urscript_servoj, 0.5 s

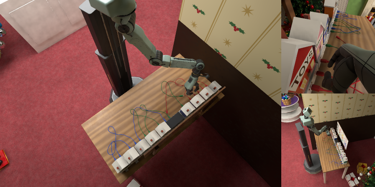R joints -31 23 64 -34 -96 153, 615 156 65, 47 0 -88, -36 -91 -19, 6, tips 22 39 129, 24 74 131, 7 52 89, -13 48 80. Torso joints 788. Base. Camera 646 -551 1485, -26 28 -92, 80 60 -4
servoj([-0.5478, 0.3957, 1.1179, -0.5872, -1.6711, 2.6718])
rq_move(243)
set_thumb([0.022, 0.039, 0.129])
set_index([0.024, 0.074, 0.131])
set_middle([0.007, 0.052, 0.089])
set_ring([-0.013, 0.048, 0.080])
set_torso([0.788])
set_base([0.000, 0.000, 0.0000])

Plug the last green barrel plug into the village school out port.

servoj([-0.5446, 0.4058, 1.0954, -0.5857, -1.6613, 2.6744])
set_index([0.024, 0.075, 0.131])
set_middle([0.008, 0.052, 0.089])
set_base([-0.045, 0.000, -0.0014])
